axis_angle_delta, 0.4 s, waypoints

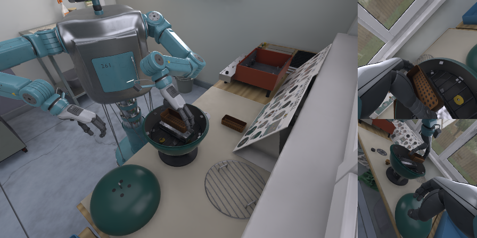R 479 -139 1002, 6 8 -100, 54 84 10, 33, tips 15 23 124, 23 71 125, 7 71 125. L 548 160 1014, 0 0 -100, -88 -48 0, 96, tips 16 23 117, 22 -113 120, 4 -111 124. Base. Camera 1033 8 1492, -69 23 -68, 37 93 -5

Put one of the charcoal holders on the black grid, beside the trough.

right position: 0.0 0.0 0.0; gripper: 3.3; thumb: 0.0 0.0 0.0; index: 0.0 0.0 0.0; middle: 0.0 0.0 0.0
left position: 0.8 -4.9 -2.1; rotation: -0.40 -0.58 0.71 0.7; thumb: -0.2 -0.2 0.0; index: -0.1 0.9 0.3; middle: 0.0 1.1 0.2
base: 0.0 0.0 0.0
